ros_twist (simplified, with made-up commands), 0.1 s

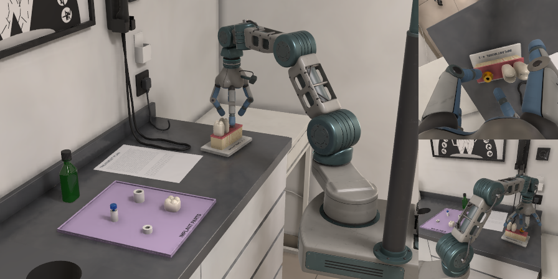R 513 -406 119, 0 0 -100, 95 31 0, 43, tips 0 -31 157, 108 0 150, 0 30 157, -108 0 150. Camera -51 1443 837, 30 -87 -39, -95 -33 -1

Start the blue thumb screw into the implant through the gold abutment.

twist: {linear: {x: 0.051, y: 0.195, z: 0.091}, angular: {x: -0.43, y: -0.50, z: 0.19}}
gripper: {position: 0.046}
thumb: {thumb_x: 0.000, thumb_y: 0.000, thumb_z: 0.000}
index: {index_x: 0.019, index_y: 0.000, index_z: -0.017}
middle: {middle_x: 0.000, middle_y: 0.000, middle_z: 0.000}
ring: {ring_x: -0.019, ring_y: 0.000, ring_z: -0.017}
